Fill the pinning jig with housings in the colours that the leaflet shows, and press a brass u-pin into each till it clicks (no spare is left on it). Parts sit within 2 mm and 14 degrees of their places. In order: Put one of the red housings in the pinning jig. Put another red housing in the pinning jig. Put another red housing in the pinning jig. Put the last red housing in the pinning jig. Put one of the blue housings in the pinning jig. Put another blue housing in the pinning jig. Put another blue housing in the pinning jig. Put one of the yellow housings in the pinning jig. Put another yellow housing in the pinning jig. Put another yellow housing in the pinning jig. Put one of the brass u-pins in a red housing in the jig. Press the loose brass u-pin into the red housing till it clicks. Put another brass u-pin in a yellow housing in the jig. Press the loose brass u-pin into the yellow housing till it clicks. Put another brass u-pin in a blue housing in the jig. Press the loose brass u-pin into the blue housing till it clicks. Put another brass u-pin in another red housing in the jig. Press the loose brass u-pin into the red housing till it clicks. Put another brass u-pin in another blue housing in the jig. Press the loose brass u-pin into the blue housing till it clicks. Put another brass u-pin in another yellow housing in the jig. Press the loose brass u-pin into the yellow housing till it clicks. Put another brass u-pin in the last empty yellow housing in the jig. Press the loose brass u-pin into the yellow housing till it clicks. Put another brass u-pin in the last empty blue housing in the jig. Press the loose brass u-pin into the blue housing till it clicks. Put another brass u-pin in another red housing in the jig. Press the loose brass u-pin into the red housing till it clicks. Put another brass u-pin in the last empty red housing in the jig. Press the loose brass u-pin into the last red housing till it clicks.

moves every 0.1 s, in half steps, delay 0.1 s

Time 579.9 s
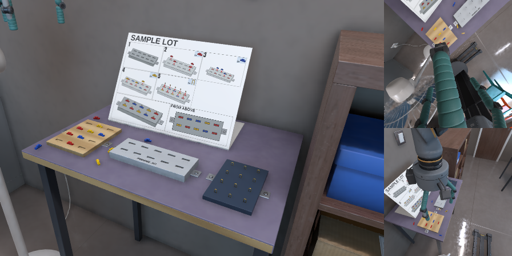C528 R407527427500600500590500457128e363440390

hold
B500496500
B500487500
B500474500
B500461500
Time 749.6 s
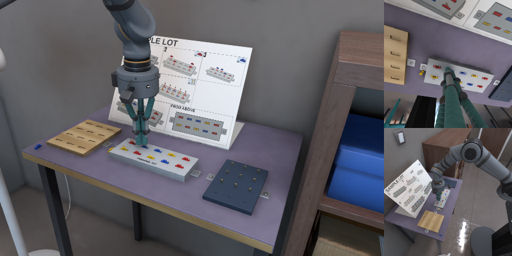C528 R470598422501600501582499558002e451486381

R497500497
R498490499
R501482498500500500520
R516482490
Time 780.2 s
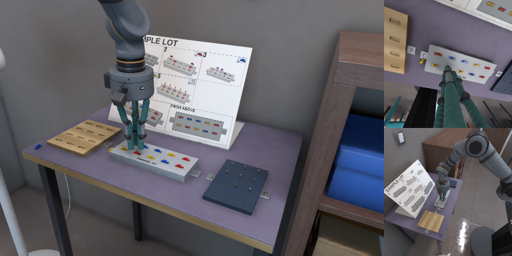C528 R468596413500600500582500558011e450479377

R493506502
R497508500
R498508499
R500510500
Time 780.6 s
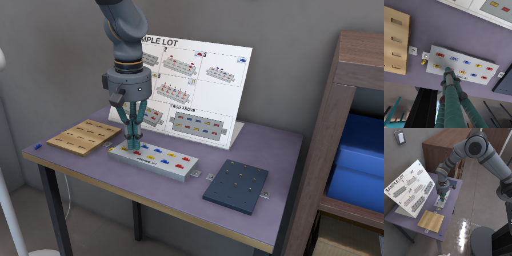C528 R467598413500600500582500558002e449480378

R500510500
R498514499
R498518499
R497520497
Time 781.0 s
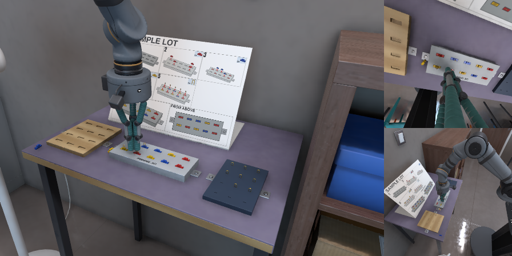C528 R467598414501600501582499558002e449480378

hold
hold
hold
hold
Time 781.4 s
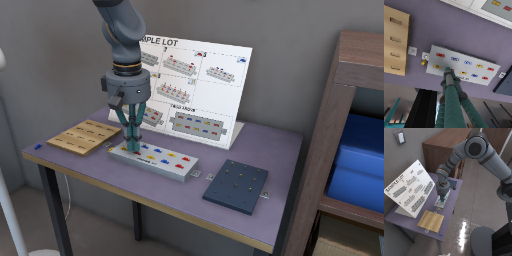C528 R466599413501600501582499558002e449480379

hold
R500510500
R500500500
R500492500
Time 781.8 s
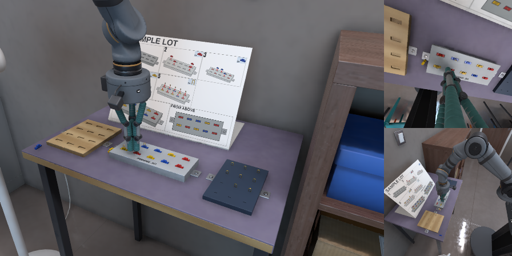C528 R466598413501600500582499558002e449480378

R501482498499502502520
R512482492
R527490486
R555496475
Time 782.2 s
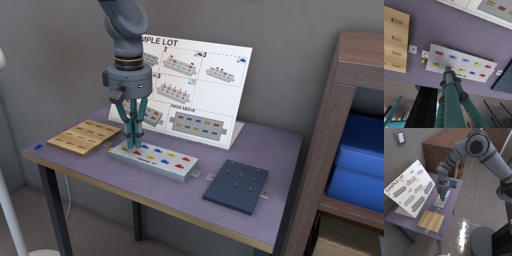C528 R469595412500600500582500557014e450478376

R580498463
R599500453
R605500449
R608502449
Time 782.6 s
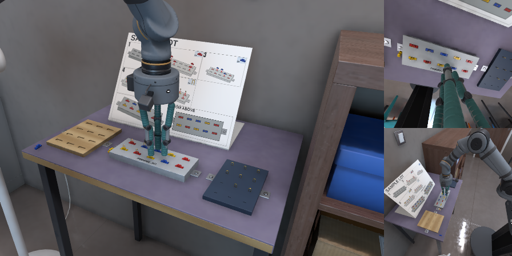C528 R486595404500600500582500557022e460479371

R608502449
R609500448
R608498449
R598500454
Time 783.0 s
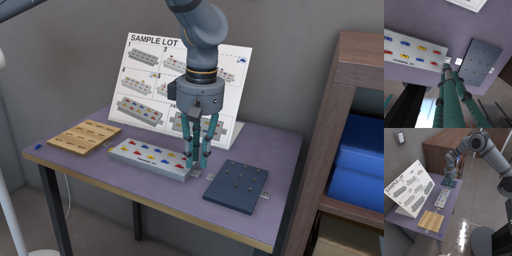C528 R510595393499600500582501557022e475484362

R587502458
R568502468
R550500477
R529504487
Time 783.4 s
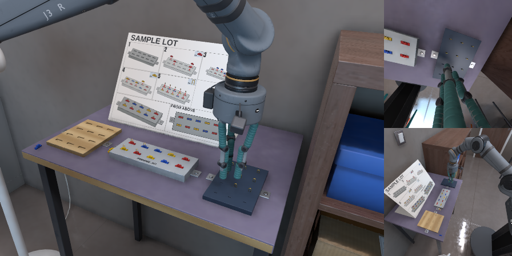C528 R528595384499600500582501557022e487492354

R514510493
R506512499
R502512501
R499508502
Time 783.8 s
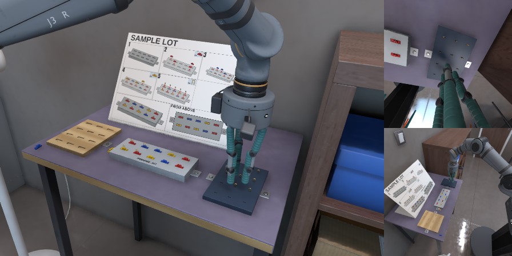C528 R530597383500600500582500557022e488494353

hold
hold
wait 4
R502508501500500500490
R502514504
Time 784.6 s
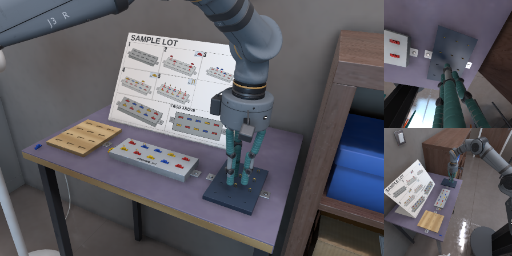C528 R530598383500600500582500557022e488494354

R503516505
R502514504
R500512503
R499508502
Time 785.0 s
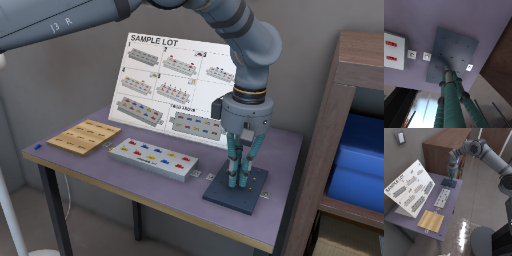C528 R530601384500600500582500557012e489497354

R500506500
R500504500
R500504500
R500504500
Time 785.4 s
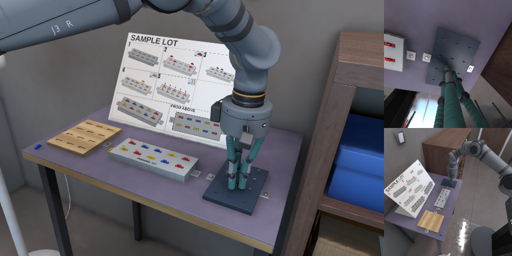C528 R530602384500600500582500557012e489498355

hold
hold
hold
R500500500500500500488
hold
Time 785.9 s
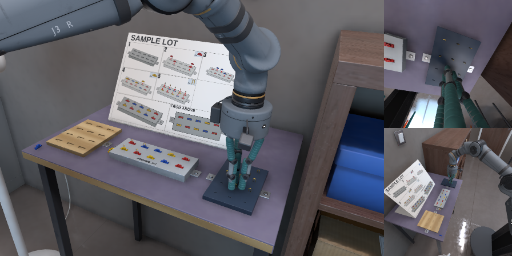C528 R530603384500600500582500557012e489498355

hold
hold
hold
hold
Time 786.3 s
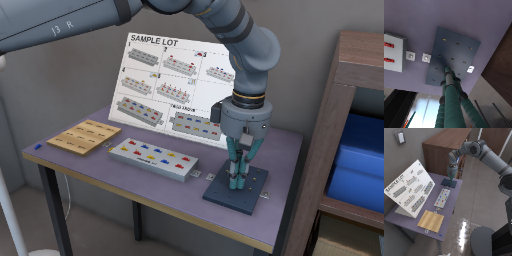C528 R530603384500600500582500557003e489498355

hold
hold
hold
hold
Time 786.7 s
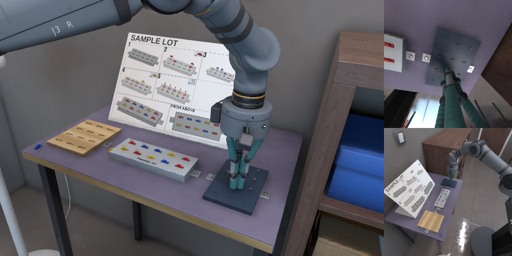C528 R530603384500600500582500557002e489498355

R500492500
R500480500
R500468500
R497462500
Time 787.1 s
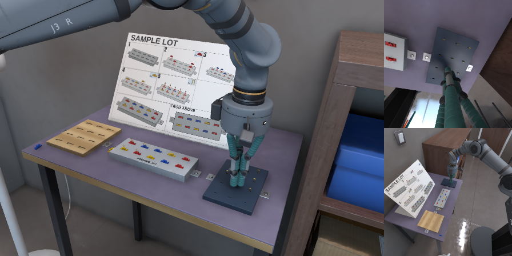C528 R530600384500600500582500557002e489497355

R489468507
R476476516
R453486534
R431494552
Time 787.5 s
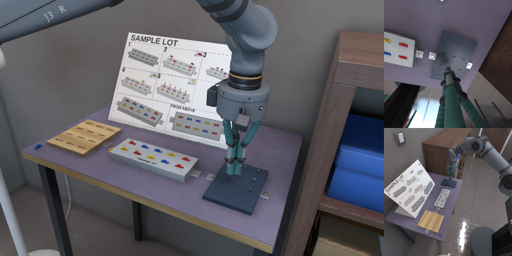C528 R525593388500600500582500557002e484490356

R412500562
R403500570
R400500570
R401500569
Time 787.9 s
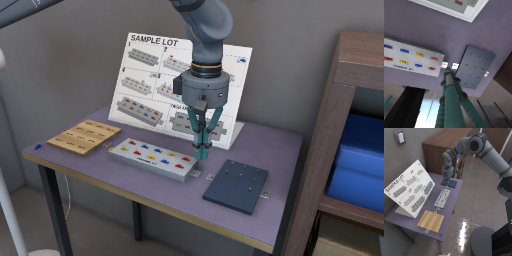C528 R507593401500600500582500557002e475486364

R409500565
R420500558
R436500546
R453500531
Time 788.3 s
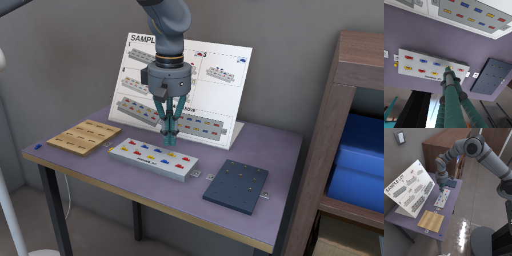C528 R488593414500600499582500557002e463485374

R475500518
R488500508
hold
hold
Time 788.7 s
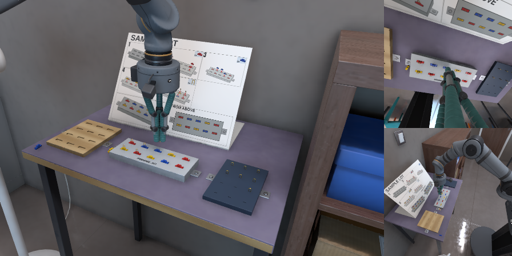C528 R483593418500600500582500557002e458485377

hold
hold
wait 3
R497508497
R495514493
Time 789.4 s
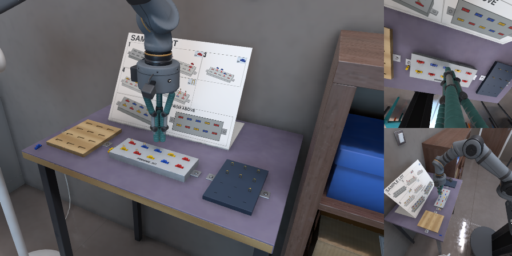C528 R483593418500600500582500557002e458485377

R497516495
R498512496
R498510499
R500508500
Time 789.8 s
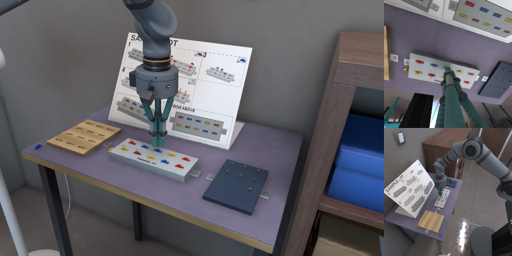C528 R482597417500600500582500557002e458486377

R500508500
R500506500
R500506500
R500504500
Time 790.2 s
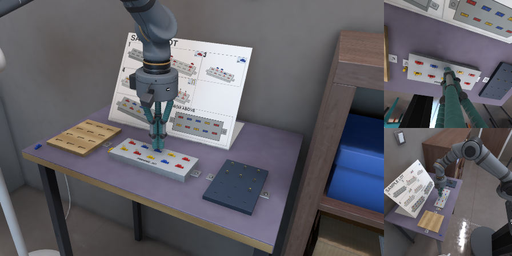C528 R482598417500600500582500557002e459487377

R500504500
R500504500
R500504500
hold
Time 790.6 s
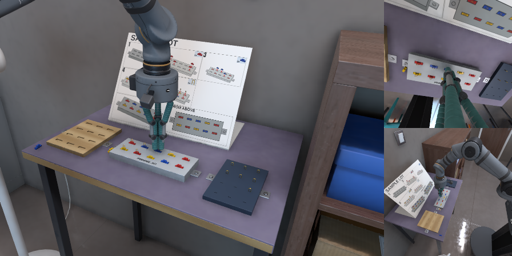C528 R482599417500600500582500557002e459487378

hold
R500498500
R500494500
R500494500
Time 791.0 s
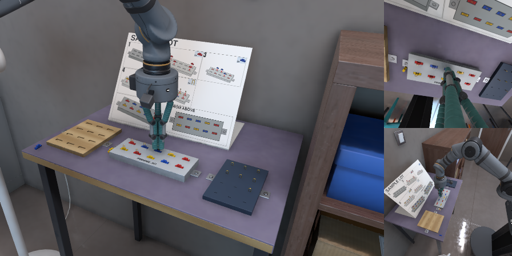C528 R482598417500600500582500557002e459487378

R500494500
hold
R500502500
R500504500
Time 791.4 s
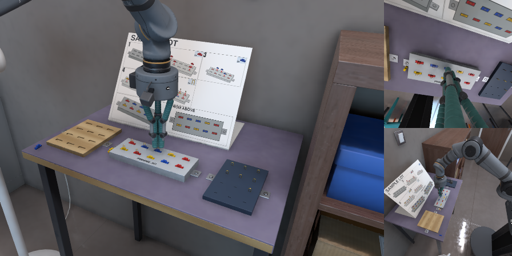C528 R482597417500600500582500557002e458486377

R500504500
R500504500
R500506500
hold
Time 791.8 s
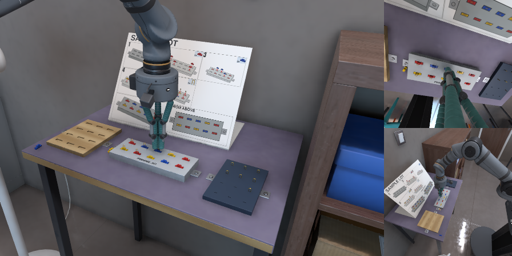C528 R482598417500600500582500557002e459487377

R500504500
hold
hold
hold
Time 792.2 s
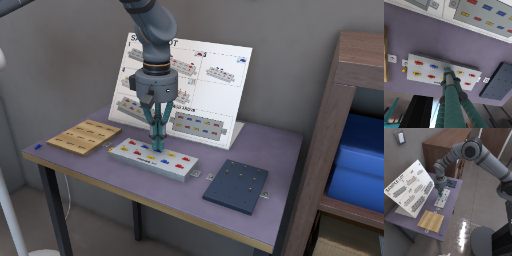C528 R482599416500600500582500557002e459487378

R502498501
R502494501
R500494500
R500494500
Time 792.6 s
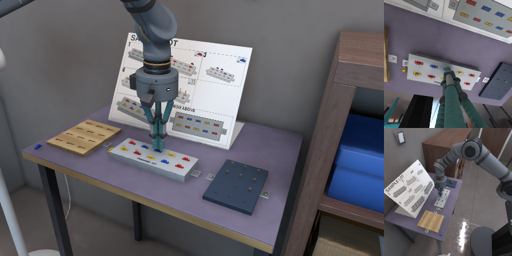C528 R482598417500600500582500557002e459487377

hold
R500502500
R500504500
R500504500
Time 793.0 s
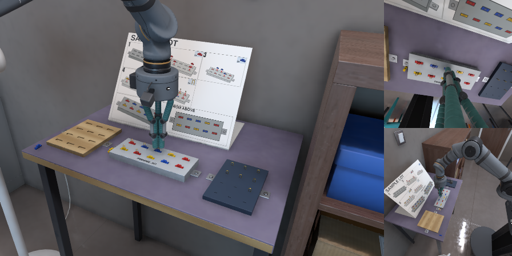C528 R482598417500600500582500557002e459486377

R500504500
R500506500
hold
R499504502
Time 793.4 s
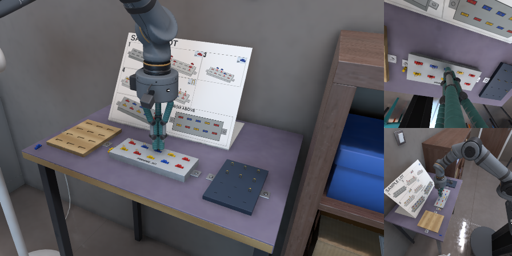C528 R482598417500600500582500557002e459487378

hold
hold
hold
R500498500
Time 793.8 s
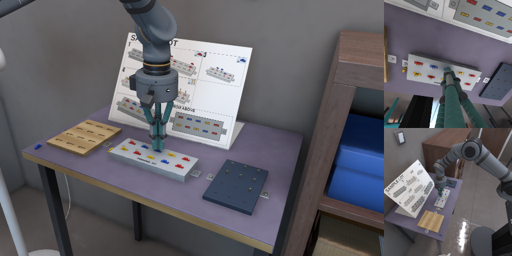C528 R482599417500600500582500557002e459487378

R500494500
R500490500
R502486501
R503480505
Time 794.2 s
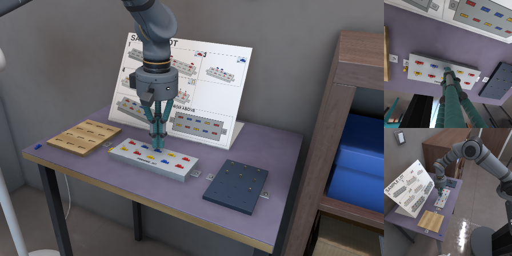C528 R482597417500600500582500557002e459486377

R505476507
R503484505
hold
hold
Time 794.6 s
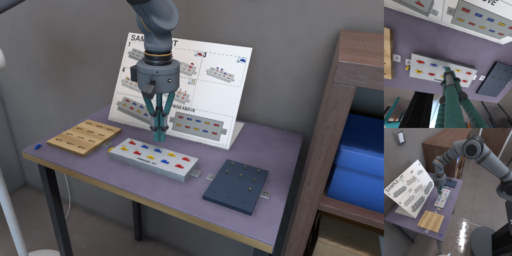C528 R483593418500600500582500557002e458485377

hold
R500500500
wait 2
R497506497
R495514493
R497516495
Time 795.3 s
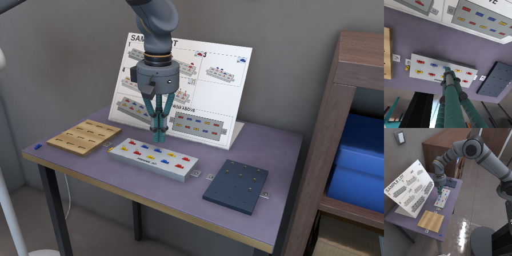C528 R482594417500600500582500557002e458485377

R497514497
R498510499
R500508500
R500506500
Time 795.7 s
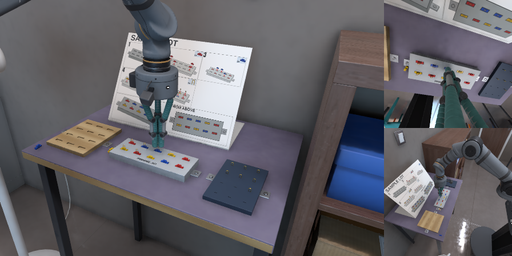C528 R482597417500600500582500557002e458486377

R500506500
R500506500
R500506500
R500504500
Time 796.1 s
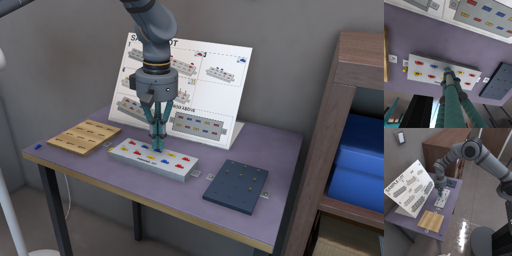C528 R482598417500600500582500557002e459487378

R500504500
hold
hold
hold
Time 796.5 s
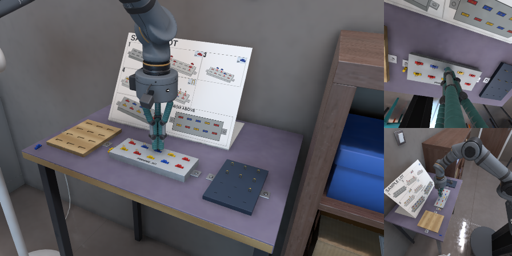C528 R482599417500600500582500557002e459487378

R500498500
R500494500
R500494500
R500494500
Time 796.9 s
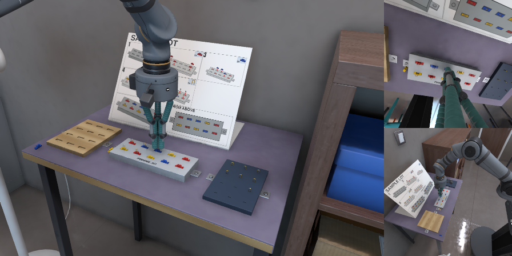C528 R482598417500600500582500557002e459487377

R502498501
hold
R500504500
R500504500
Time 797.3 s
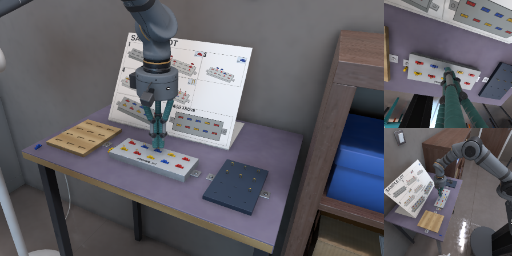C528 R482598417500600500582500557002e459486377

R500504500
R500504500
R500506500
hold
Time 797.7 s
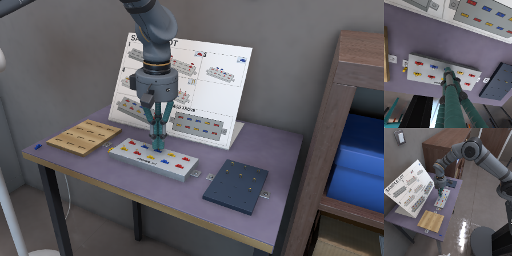C528 R482599417500600500582500557002e459487378

R500504500
hold
hold
R500498500
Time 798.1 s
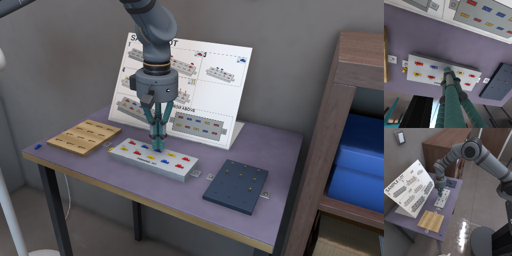C528 R482599417500600500582500557002e459487378

R500494500
R498492499
R498494499
hold
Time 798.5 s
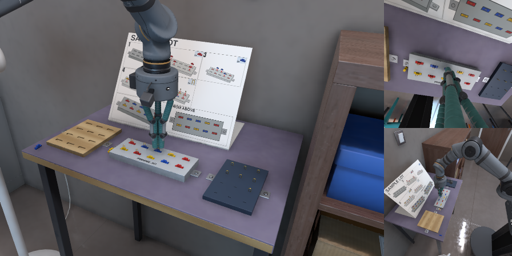C528 R482597417500600500582500557002e459486377

R500502500
R500504500
R500504500
R500504500
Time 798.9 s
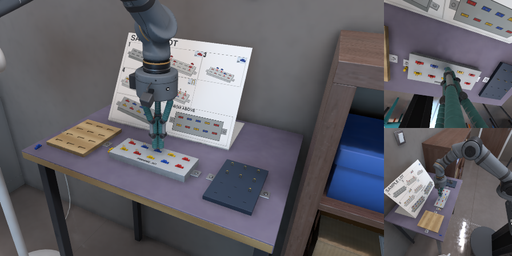C528 R482598417500600500582500557002e459487377

R500506500
R500506500
R500504500
hold
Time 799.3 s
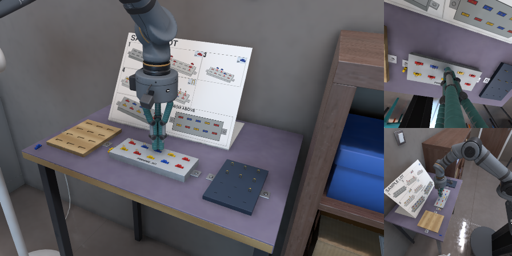C528 R482599417500600500582500557002e459487378

hold
R500504500
hold
hold
R500498500
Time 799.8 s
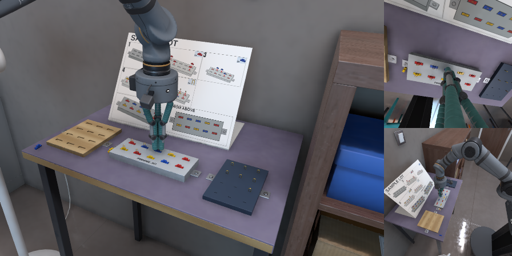C528 R482599417500600500582500557002e459487378

R500492500
R500488500
R500484500
R505480504
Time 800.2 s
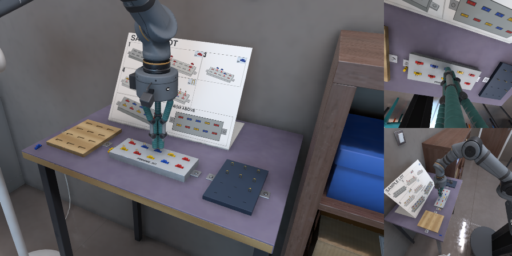C528 R482597417500600500582500557002e458486377

R506478508
R505484507
hold
hold
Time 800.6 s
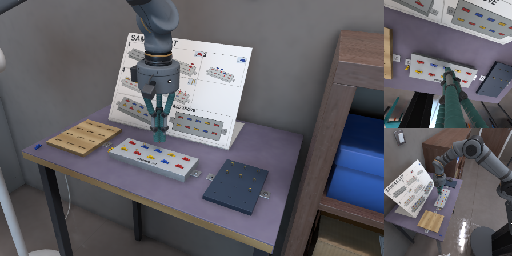C528 R483593418500600500582500557002e458485377

hold
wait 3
R498508496
R497514495
R497516495
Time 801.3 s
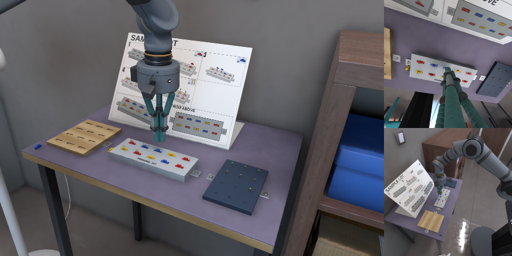C528 R482594417500600500582500557002e458485377

R498514496
R500510500
R500508500
R500506500
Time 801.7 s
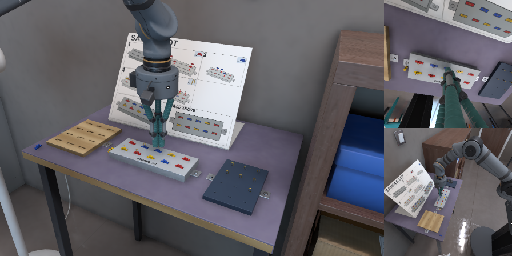C528 R482597417500600500582500557002e459486377

R500506500
R500506500
R500506500
R500504500
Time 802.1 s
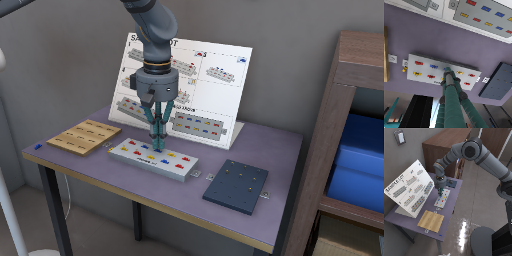C528 R482598417500600500582500557002e459487378

R500504500
hold
hold
hold
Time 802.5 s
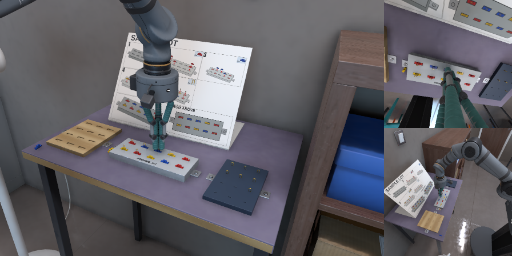C528 R482599417500600500582500557002e459487378

hold
R500498500
R498494499
R498494499
